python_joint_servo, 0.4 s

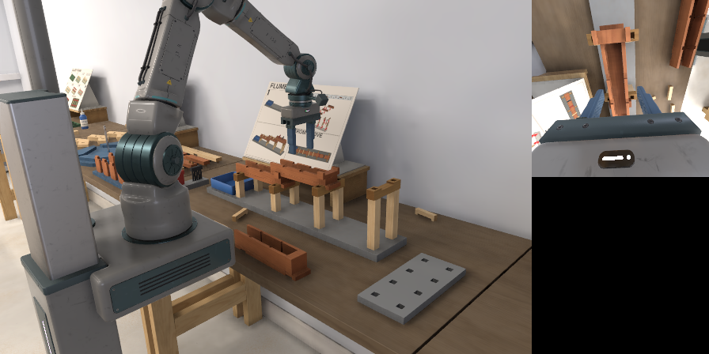R joints -25 24 -29 108 16 52 78, 528 16 230, 0 2 -100, -100 1 0, 60. Torso joints 577. Base. Camera -329 -837 548, 61 73 -32, 75 -66 -5
arm.servo_j([-0.434, 0.415, -0.509, 1.887, 0.275, 0.905, 1.366])
arm.gripper.move(0.060)
torso.move(0.577)
base.move(0.000, 0.000, 0.000)

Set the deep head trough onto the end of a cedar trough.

arm.servo_j([-0.279, 0.210, -0.522, 2.169, 0.379, 0.873, 1.098])
arm.gripper.move(0.066)
